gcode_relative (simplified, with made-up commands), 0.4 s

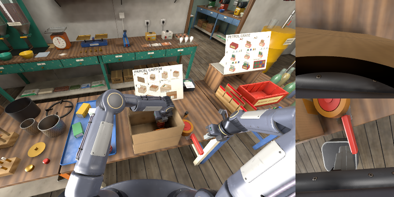R 372 -327 972, 17 26 -95, 0 -96 -26, 0. L 541 -96 888, 19 4 -98, 22 -98 1, 54. Base. Head 0 45. Camera 55 -2 1593, 71 0 -71, 0 -100 0

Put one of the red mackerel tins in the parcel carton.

T2 G91 G1 X0.0 Y0.0 Z0.0 A0.0 B0.0 C0.0 S66.7
